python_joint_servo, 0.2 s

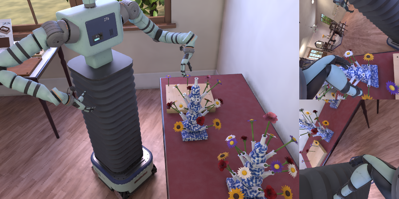R joints -28 75 -30 130 -95 39 -133, 123 -202 1001, -33 92 -22, 54 -1 -84, 81, tips 13 -10 103, 18 89 104, 3 90 105. L joints 1 43 4 105 103 -92 -51, 384 340 1024, 31 4 -95, -17 98 -1, 65, tips 12 0 105, 20 -78 105, 6 -78 106. Torso joints 441. Base. Camera 1135 -684 1781, -59 54 -60, 71 70 -6
right.servo_j([-0.491, 1.306, -0.518, 2.260, -1.662, 0.673, -2.327])
right.gripper.move(0.081)
right.move_thumb(0.013, -0.010, 0.103)
right.move_index(0.018, 0.089, 0.104)
right.move_middle(0.003, 0.090, 0.105)
left.servo_j([0.010, 0.750, 0.074, 1.834, 1.800, -1.600, -0.890])
left.gripper.move(0.065)
left.move_thumb(0.012, 0.000, 0.105)
left.move_index(0.020, -0.078, 0.105)
left.move_middle(0.006, -0.078, 0.106)
torso.move(0.441)
base.move(0.000, 0.000, 0.000)

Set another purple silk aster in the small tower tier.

left.servo_j([0.057, 0.737, 0.031, 1.643, 1.798, -1.594, -0.891])
